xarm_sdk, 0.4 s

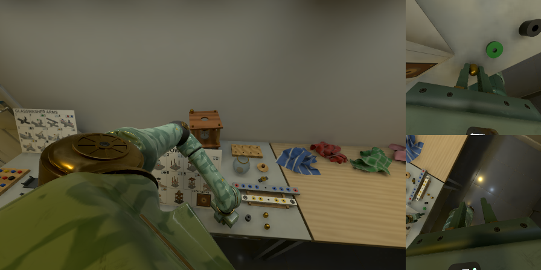R 335 -396 501, 38 0 -92, 0 -100 0, 34. L 289 182 22, -1 -1 -100, 5 -100 1, 19. Base. Head 51 40. Camera 85 66 704, 48 59 -65, 78 -63 0
right.set_servo_cartesian([335.3, -395.5, 501.5, -180.0, -22.5, -0.3])
right.set_gripper_position(260)
left.set_servo_cartesian([289.2, 182.4, 21.7, 179.7, 0.3, 2.7])
left.set_gripper_position(148)
base.move(0.0, 0.0, 0.0)
head.move(51.1, 40.3)

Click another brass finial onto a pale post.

right.set_servo_cartesian([335.2, -395.3, 501.7, -180.0, -22.5, -0.3])
left.set_servo_cartesian([289.7, 183.8, 100.4, 179.7, 0.3, 2.7])
left.set_gripper_position(0)
base.move(0.1, -0.1, 0.0)
